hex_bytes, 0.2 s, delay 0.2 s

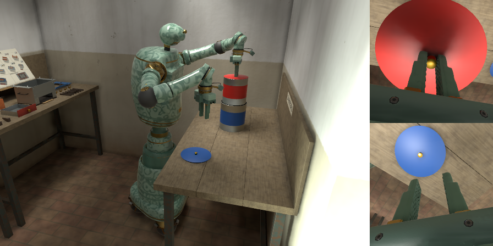R 101 471 1199, 1 100 0, 58 0 -82, 33. L 325 357 1608, 1 100 -2, -27 -1 -96, 14. Base. Camera 1537, 0 39 92, 100 -1 0

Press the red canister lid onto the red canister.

800800800800800800B437FC8038A2800800800FFF800800800
